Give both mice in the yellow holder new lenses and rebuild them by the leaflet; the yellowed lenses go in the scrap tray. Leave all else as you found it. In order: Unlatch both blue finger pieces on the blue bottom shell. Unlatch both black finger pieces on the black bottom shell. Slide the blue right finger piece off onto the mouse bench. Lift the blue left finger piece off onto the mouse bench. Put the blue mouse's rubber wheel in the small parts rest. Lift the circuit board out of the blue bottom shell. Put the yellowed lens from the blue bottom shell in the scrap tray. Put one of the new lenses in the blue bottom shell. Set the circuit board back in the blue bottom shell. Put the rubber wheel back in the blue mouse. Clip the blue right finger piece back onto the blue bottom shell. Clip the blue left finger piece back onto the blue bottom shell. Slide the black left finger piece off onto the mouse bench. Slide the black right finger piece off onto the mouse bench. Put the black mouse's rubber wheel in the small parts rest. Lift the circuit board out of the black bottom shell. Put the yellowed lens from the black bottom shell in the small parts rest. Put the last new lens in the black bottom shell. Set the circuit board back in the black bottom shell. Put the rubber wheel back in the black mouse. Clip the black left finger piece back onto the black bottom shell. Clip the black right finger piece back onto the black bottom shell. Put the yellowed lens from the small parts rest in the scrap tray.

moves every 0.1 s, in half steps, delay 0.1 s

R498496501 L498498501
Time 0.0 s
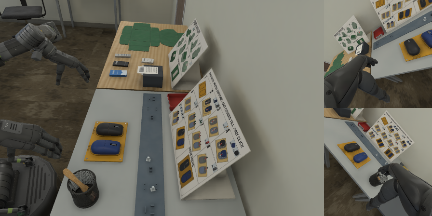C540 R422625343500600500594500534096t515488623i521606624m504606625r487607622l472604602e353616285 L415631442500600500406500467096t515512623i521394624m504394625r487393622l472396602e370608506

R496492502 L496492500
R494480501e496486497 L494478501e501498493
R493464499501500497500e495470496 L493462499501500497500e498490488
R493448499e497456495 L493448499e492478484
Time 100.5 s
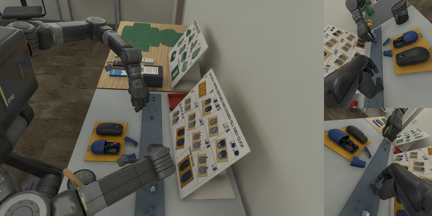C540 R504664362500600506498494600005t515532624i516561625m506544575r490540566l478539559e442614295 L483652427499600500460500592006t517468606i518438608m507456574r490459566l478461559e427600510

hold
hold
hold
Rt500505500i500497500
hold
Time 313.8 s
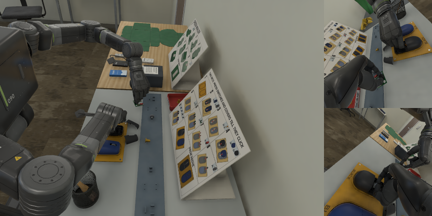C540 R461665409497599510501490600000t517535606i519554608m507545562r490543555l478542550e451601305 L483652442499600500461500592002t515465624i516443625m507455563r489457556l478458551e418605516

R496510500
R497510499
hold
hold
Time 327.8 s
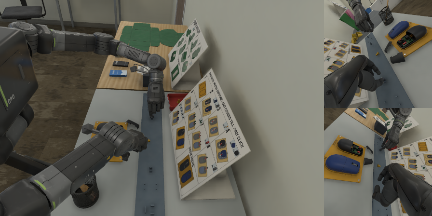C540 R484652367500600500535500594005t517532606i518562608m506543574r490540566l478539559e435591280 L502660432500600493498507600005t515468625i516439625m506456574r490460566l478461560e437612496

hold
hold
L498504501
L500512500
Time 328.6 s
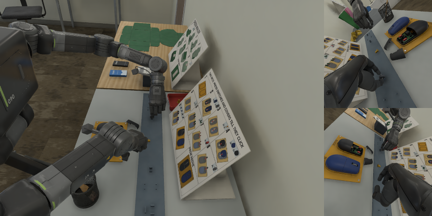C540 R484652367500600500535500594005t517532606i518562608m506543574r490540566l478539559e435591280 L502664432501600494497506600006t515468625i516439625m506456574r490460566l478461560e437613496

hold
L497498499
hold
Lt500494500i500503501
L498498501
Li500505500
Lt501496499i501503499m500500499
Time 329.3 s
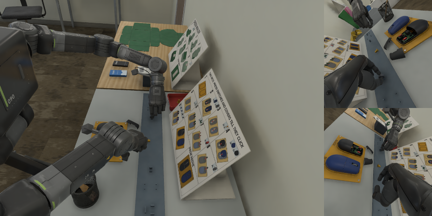C540 R484652367500600500535500594005t517532606i518562608m506543574r490540566l478539559e435591280 L502664432501600494497506600002t515465625i516441626m506456574r490460566l478461560e437614496

Lt501493498i501506498m500500497r500500497l501500498
hold
Lm500500497r500500497l501500497
Lm500500497r500499498
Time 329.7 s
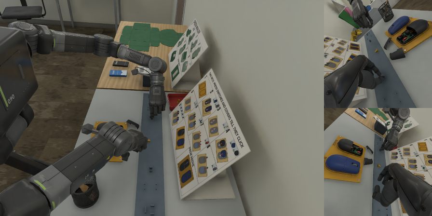C540 R484652367500600500535500594005t517532606i518562608m506543574r490540566l478539559e435591280 L502664432501600494497506600000t515461624i516444625m506456572r490460564l479461558e437614496

L497496499m500500497r500499498l500500498
L497492499r500499498l500499498
L498486501
L498478501
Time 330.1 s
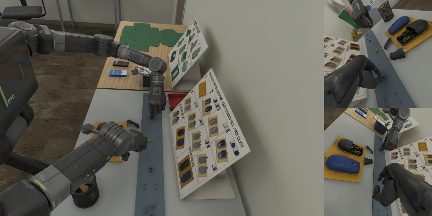C540 R484652367500600500535500594005t517532606i518562608m506543574r490540566l478539559e435591280 L502663432501600494497506600000t515461624i516444625m506456569r490459561l479460555e437613496

L498474501
L497470499
L487474493
L469482480
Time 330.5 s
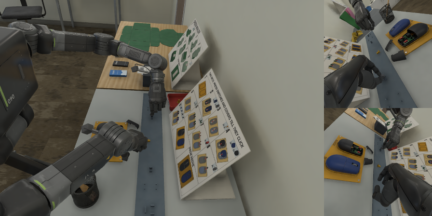C540 R484652367500600500535500594005t517532606i518562608m506543574r490540566l478539559e435591280 L502659432501600494497506600000t515461624i516444625m506456569r490459561l479460555e437612496

L446492465
L424494454e483500523
L412492444e481496524
L409490444500502500500e483496520
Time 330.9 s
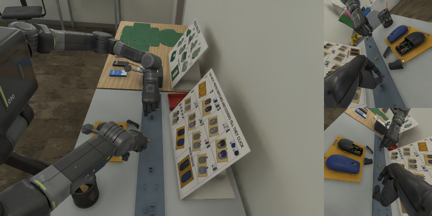C540 R484652367500600500535500594005t517532606i518562608m506543574r490540566l478539559e435591280 L493657426501600494497506600000t515461624i516443625m506456569r490459561l479460555e434612500

L409492442e487500514
L407494443e491500509
L416494447
L433498458498500501500
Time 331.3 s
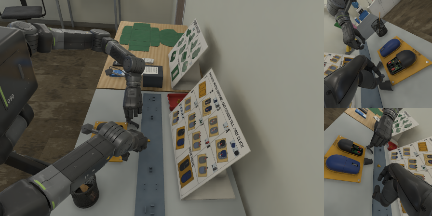C540 R484652367500600500535500594005t517532606i518562608m506543574r490540566l478539559e435591280 L475656415501600495498505600000t515461624i516443625m506456569r490459561l479460555e431611503

L456502471
L477502487
hold
hold
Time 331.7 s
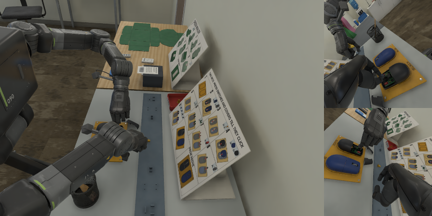C540 R484652367500600500535500594005t517532606i518562608m506543574r490540566l478539559e435591280 L465656408501600494498506600000t515461624i516443625m506456569r490459561l479460555e431612503

hold
L501508502
L501516502
L499522503
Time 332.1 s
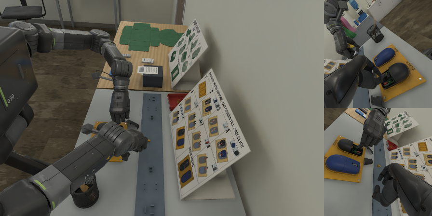C540 R484652367500600500535500594005t517532606i518562608m506543574r490540566l478539559e435591280 L466657408500600494498506600000t515461624i516443625m506456569r490459561l479460555e431612503

L498520501
L498512501
hold
hold
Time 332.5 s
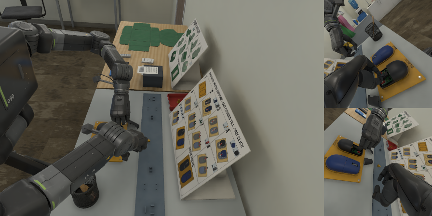C540 R484652367500600500535500594005t517532606i518562608m506543574r490540566l478539559e435591280 L466661409500600494498506600000t515461624i516443625m506456569r490459561l479460555e430614503

R497500506500508500500t501497500i500502500 Lt500497499i500503499
R497502515500516500500t500492500i499508500 Lt500499500i500501500
R493504529499526503500t500492500 Lt500501500i500499500
R493504538499534503500t499494500i499506499 Lt500501500i500499500
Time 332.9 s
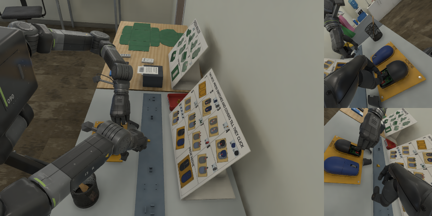C540 R484653369499600500544501590015t517526606i517568608m506543574r490540566l478539559e436590281 L466661409500600494498506600000t515462624i516443626m506456569r490459561l479460555e430614503

R491504543500538500500 L498492501t500502500i500498500
R492506545500540500500 L498484501t500502500i499497500
R492506545500542500500 L500474500t500503500i499496500
R492506545499544503500e533506541 L501470502t500504500m500500502r500500502l500500502
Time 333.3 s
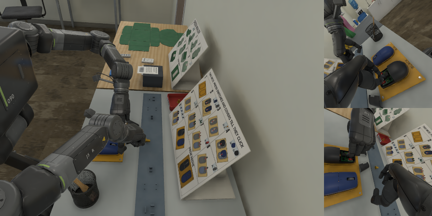C540 R482654377498600500564501577019t517523606i517571607m506544574r490540566l478539559e439590285 L466659409500600494498506600001t515464624i516441625m506456569r490459561l479460555e430613503

R492506545499544503500 L512472519501494502500
R491506543499542503500 L527478538503488501500m500500502r500500502
R491506543500542500500 L545478560503480501500m500500502r500500502l500500502e482476525
R491508543498542501500 L554476573504476500500m500500502r500500502e479472529
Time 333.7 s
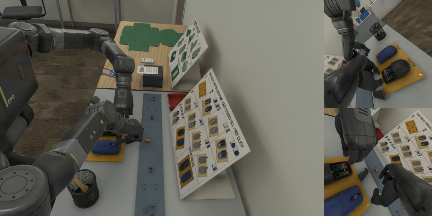C540 R481656385496600500583503555019t517523606i517571607m506544574r490540566l478539559e446592294 L469654413500600495492505600006t514467624i515438625m506456571r490459563l479460557e430611505

R492506545499542503500 L559472582504472500500m500500502r500500502e478472527
R492506545499540503500 L559474582505472502500m500500502l500501501
R493506542498542501500 L562472583504472500500r500501501
R490508541498542501500 L558474576504474500500r500501501
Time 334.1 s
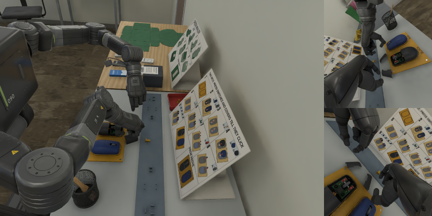C540 R479658396495600500596505526019t517523606i517571607m506544574r490540566l478539559e453596310 L483649432500600498472502596006t515468624i515438625m507456574r490459565l478461559e424605512

R490506541501542502500 L546478562504478500500l501500501
R491506543501540502500e518512577 L534482543503484501500
R493506542498540501500 L517490523
R492508540498540501500
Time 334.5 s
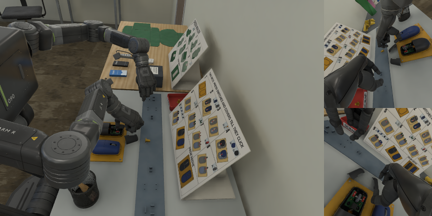C540 R478659403494600502600506501019t517523606i517571607m506544574r490540566l478539559e456599321 L490646442499600499461500592006t515468624i515438625m507456574r490460566l479461560e423603513

R492506540499542503500 L499498498502500499500
R492506540499542503500
R491506543498542501500
R492508540498540501500
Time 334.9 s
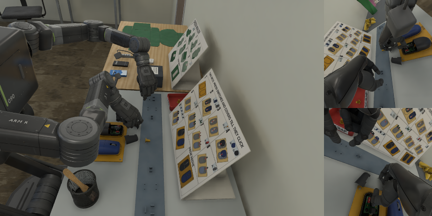C540 R477661413493600503595508469019t517523606i517571607m506544574r490540566l478539559e457603340 L491646442500600500461500592006t515468624i515438625m507456574r490460566l479461560e423603513

R493510533500534500500e492512563
R494514523500524500500
R495508512500514500500
R497504504 L496498497
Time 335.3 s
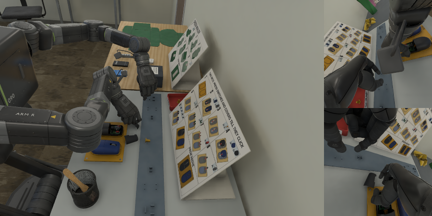C540 R476664418493600504588508453019t517523606i517571607m506544574r490540566l478539559e456605349 L491646442500600500461500592006t515468624i515438625m507456574r490460566l479461560e423603513

hold
R499498498
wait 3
R500496496 L498496496
hold
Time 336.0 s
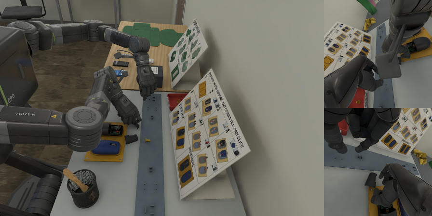C540 R476664419493600504588508452019t517523606i517571607m506544574r490540566l478539559e456606350 L490646442500600500461500592006t515468624i515438625m507456574r490460566l479461560e423603513

hold
hold
R496506500501494502500
R493514499501492502500
R495518498501492502500
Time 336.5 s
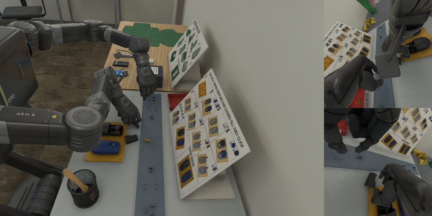C540 R476664418492600504588508453019t517523606i517571607m506544574r490540566l478539559e456606349 L490646442500600500461500592006t515468624i515438625m507456574r490460566l479461560e423603513

R496514497
R497508499
hold
hold
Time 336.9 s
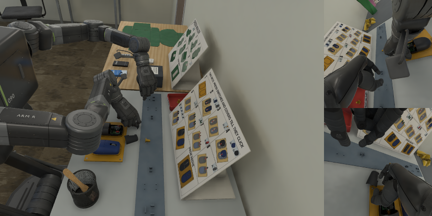C540 R475667418491600504590509456019t517523606i517571607m506544574r490540566l478539559e455607349 L490646442500600500461500592006t515468624i515438625m507456574r490460566l479461560e423603513

hold
Rt500503500i500498500
Rt501508500i501492501
Rt501512500i502489501
Ri501489500
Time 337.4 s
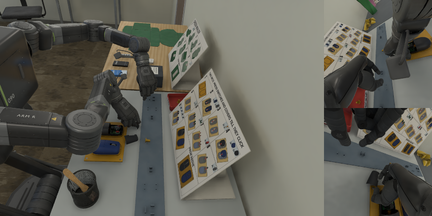C540 R475667419491600504590509456012t517528607i517566608m506543574r490540566l478539559e455608349 L490646442500600500461500592006t515468624i515438625m507456574r490460566l479461560e423603513

Rt500506500i500494500
Rt500496499i500498498
Rt500495498i501496497m500500497r500500498l500500498
Rt500496498i501497497r500500497
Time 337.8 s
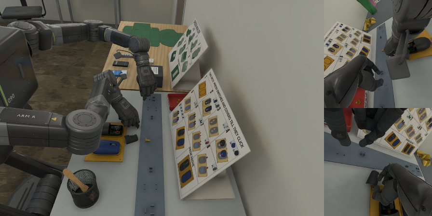C540 R475667419491600504590509456007t517530607i518561608m506543574r490540566l478539559e455607349 L490646442500600500461500592006t515468624i515438625m507456574r490460566l479461560e423603513

Rt500501499i500495499m501500497r500500497l501500497
Ri500497500m500500497r500500497
Rt500504500i500499501m500500503r500500503l500500503
Rt500504501
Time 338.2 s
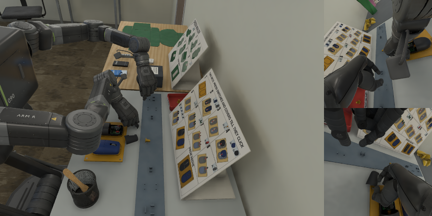C540 R475667419491600504590509456005t517530606i519557607m506543570r490540562l479539556e455607349 L490646442500600500461500592006t515468624i515438625m507456574r490460566l479461560e423603513

Rt500504501l500500503
Rt500504500
Rt500501499i500498499l501500499
Rt500501499i500497499m500500498r500500497l500500497
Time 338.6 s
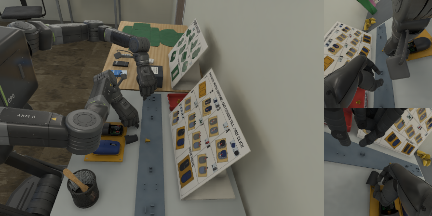C540 R475667419491600504590509456000t517535606i518557608m506543574r490540566l479539560e455607349 L490646442500600500461500592006t515468624i515438625m507456574r490460566l479461560e423603513

Rt500499500i500500501m500500501r500501500l500499500
Rt501500500i500500501m500500501r500500501l500500501
Rt500501500i500500499r500500501
R499494498t500498500i500503499
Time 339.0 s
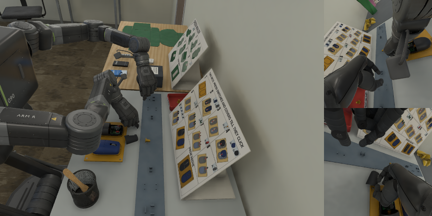C540 R475667419491600504590509456000t518535606i519557608m506543574r490540566l479539559e455607349 L490646442500600500461500592006t515468624i515438625m507456574r490460566l479461560e423603513

Rt500492501i499510500
R499494498t499490500i498512501
Rt499492500
R497496499i499504500r500500501
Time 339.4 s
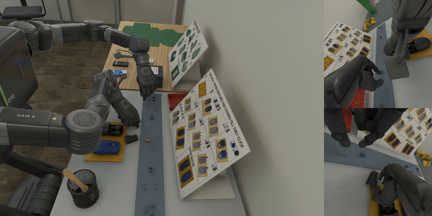C540 R475667419491600504590509456013t517527606i517567608m506543574r490540566l479539560e455607349 L490646442500600500461500592006t515468624i515438625m507456574r490460566l479461560e423603513

hold
hold
hold
R499502498499498498500
R499506498500496496500
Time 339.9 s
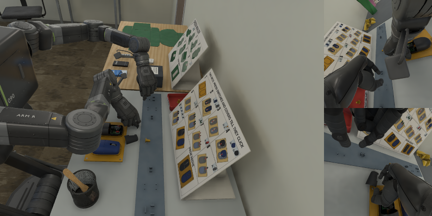C540 R475667419491600504590509456016t517525606i517569608m506543574r490540566l479539560e455607349 L490646442500600500461500592006t515468624i515438625m507456574r490460566l479461560e423603513

hold
R497500499499498498500
hold
hold
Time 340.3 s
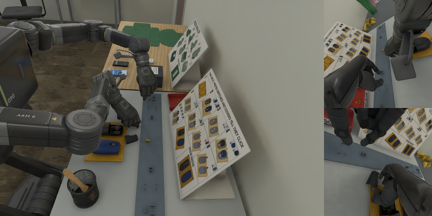C540 R475668419493600503591507458016t517525606i517569608m506543574r490540566l479539560e455608349 L490646442500600500461500592006t515468624i515438625m507456574r490460566l479461560e423603513

hold
Rt501505500i501494500
R499498498t501511500i501489500
Rt501511500i502489500
R500498500i500495500
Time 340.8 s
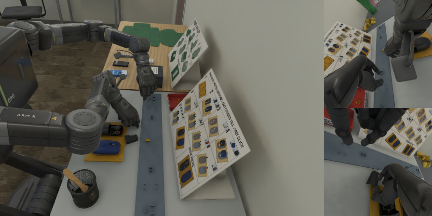C540 R475668419493600503591507458006t517531606i518562608m506543574r490540566l479539560e455607349 L490646442500600500461500592006t515468624i515438625m507456574r490460566l479461560e423603513

Rt500497499i500498498r500500499
Rt500497498i500497497m500500498r500500497l500500498
Rt500499498i501495497m500500497
Rm500500497r500500497l501500497
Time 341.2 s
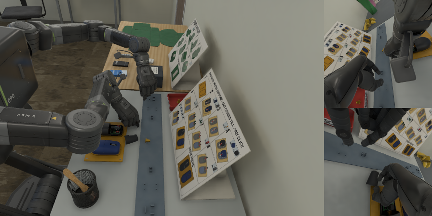C540 R475668419493600503591507458008t517529606i518560607m506543572r490540564l478539558e455607349 L490646442500600500461500592006t515468624i515438625m507456574r490460566l479461560e423603513

Rm500500497r500500497
Rt500502499i500497499m500500497l500501498
Rr500501498l500501498
Rm500501498
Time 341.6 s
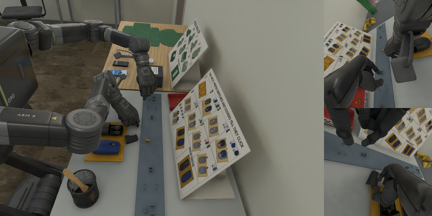C540 R475668419493600503591507458007t517530606i518560608m506543569r490540561l479540555e455607349 L490646442500600500461500592006t515468624i515438625m507456574r490460566l479461560e423603513

hold
hold
R498492496
R498488496
hold
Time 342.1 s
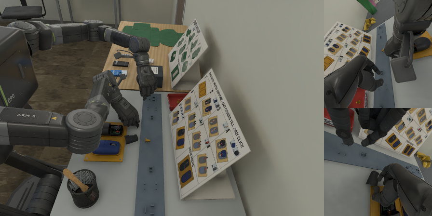C540 R475667419493600503591507458007t517530606i518560608m506544568r490541561l479540555e455607349 L490646442500600500461500592006t515468624i515438625m507456574r490460566l479461560e423603513

hold
hold
R497492499
R497488499
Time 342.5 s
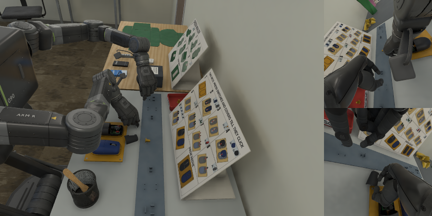C540 R475667419493600503591507458007t517530606i518560608m506544568r490541561l479540555e455607349 L490646442500600500461500592006t515468624i515438625m507456574r490460566l479461560e423603513

R499480498
R498478496
R495480491500492500500
R490486485499484498500
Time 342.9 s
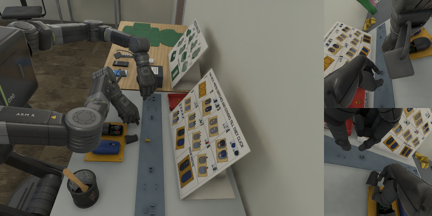C540 R475663419493600503591507459007t517530606i518560608m506544568r490541561l479540555e456606349 L490646442500600500461500592006t515468624i515438625m507456574r490460566l479461560e423603513

R485486476499474498500
R482484471497468499500
R482482469497466499500e506476452
R482482469496468497500
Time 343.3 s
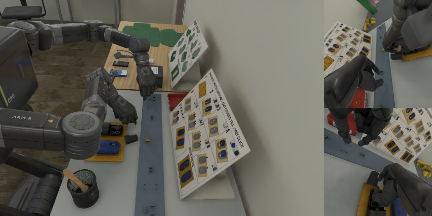C540 R472660413494600500598506479007t517530606i518560608m506544568r490541561l479540555e457602340 L490646442500600500461500592006t515468624i515438625m507456574r490460566l479461560e423603513

R484484474497472499500
R488490481497480499500
R494494489498490501500
hold
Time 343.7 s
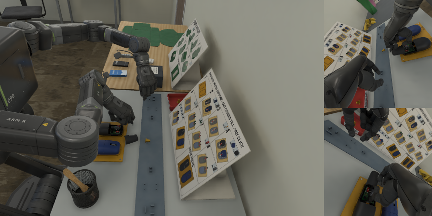C540 R470658410495600498600505493007t517530606i518560608m506544568r490541561l479540555e457600334 L490646442500600500461500592006t515468624i515438625m507456574r490460566l479461560e423603513

hold
R480496497499498498500
R462496493497496499500
R453500493
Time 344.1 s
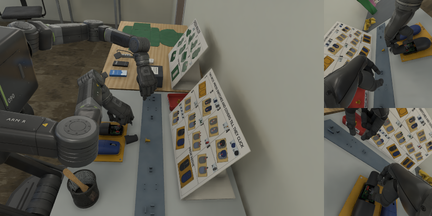C540 R468658409495600497600505494007t517530606i518560608m506544568r490541561l479540555e457599334 L490646442500600500461500592006t515468624i515438625m507456574r490460566l479461560e423603513

R458506493498498501500
R466512495
R476514497498500501500e500504509
R486516498
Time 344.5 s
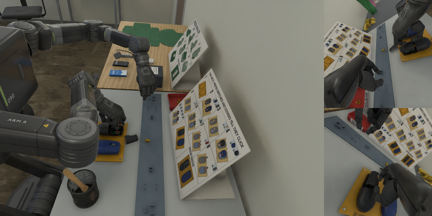C540 R461660408495600496600505495007t517530606i518560608m506544568r490541561l479540555e457601335 L490646442500600500461500592006t515468624i515438625m507456574r490460566l479461560e423603513

R493514499i501496498
R496512497
R499508498
hold
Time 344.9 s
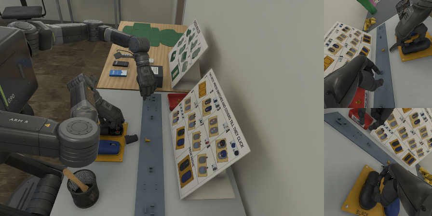C540 R460663408495600495600505495007t518530606i518560608m506544568r490541561l479540555e457602336 L490646442500600500461500592006t515468624i515438625m507456574r490460566l479461560e423603513

hold
R497498499
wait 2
Rt499500500i500498499
Rt500499500i500499500
Ri500501500
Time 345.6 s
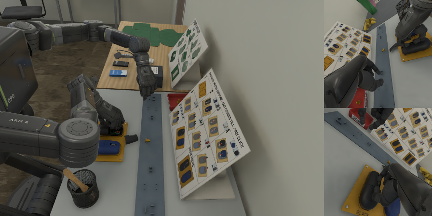C540 R460663408495600495600505495007t517530606i518560608m506544568r490541561l479540555e457603336 L490646442500600500461500592006t515468624i515438625m507456574r490460566l479461560e423603513

Rt500498500i500502500
Rt500497500i500503500
Ri500503500
hold
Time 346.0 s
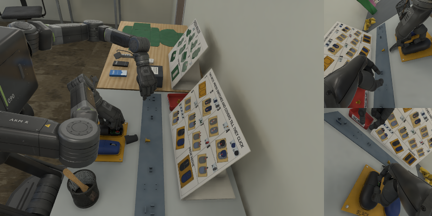C540 R460663408495600495600505495010t517528606i518562608m506544567r490541561l479540555e457603336 L490646442500600500461500592006t515468624i515438625m507456574r490460566l479461560e423603513

hold
R499496498
R499490498
R499484498i500502500m500500501r500500501l500500501
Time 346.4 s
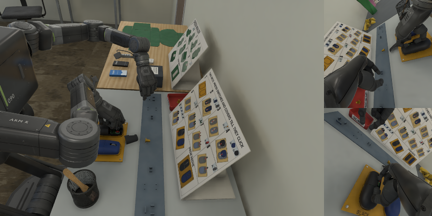C540 R460663408495600495600505495013t517526606i518564608m506544567r490541561l479540555e457603336 L490646442500600500461500592006t515468624i515438625m507456574r490460566l479461560e423603513

R499482498t500502500i499502500m500500504r500500502l500499502
R501486502504502503500m500499505r500499503l500498503
R506496508506504508500m500500504r500499503
R510506511509506513500m500500503l500500502
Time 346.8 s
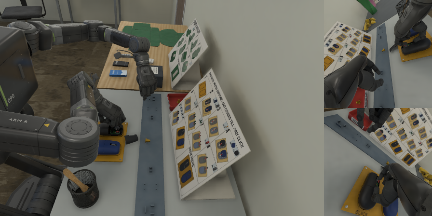C540 R460660409493600496600506494012t517528606i517566608m506543572r491540563l479539557e457601335 L490646442500600500461500592006t515468624i515438625m507456574r490460566l479461560e423603513

R512510510508504511500r500500502
R507510505506502508500l500500501
R501510502
R497510499l501500501
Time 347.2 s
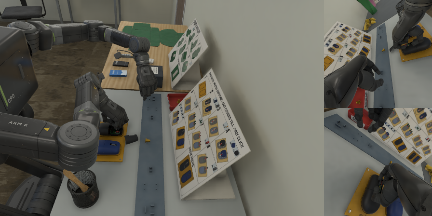C540 R462662411486599501599514493011t517528606i517566608m506544574r491540565l478539559e457604334 L490646442500600500461500592006t515468624i515438625m507456574r490460566l479461560e423603513

R497508499
R499504498
hold
hold
